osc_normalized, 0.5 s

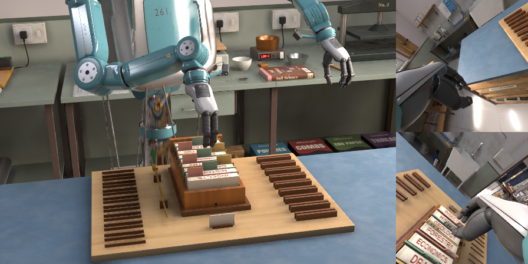R 504 -192 179, 0 0 -100, 88 -48 0, 24, tips 16 27 124, 21 66 125, 4 67 125. L 423 401 190, 0 0 -100, -100 0 0, 29, tips 15 -25 124, 21 -69 125, 4 -69 125. Base. Camera 1504 -1012 690, -73 58 -36, 63 78 -3

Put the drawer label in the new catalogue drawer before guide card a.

[0.000, -0.001, -0.040, 0.000, 0.000, 0.000, 0.48, 0.000, 0.000, 0.000, 0.000, 0.000, 0.000, 0.000, 0.000, 0.000, 0.000, 0.000, -0.043, 0.000, 0.000, 0.000, 0.39, 0.000, 0.000, 0.000, 0.000, 0.000, 0.000, 0.000, 0.000, 0.000, 0.000, 0.000, 0.000]
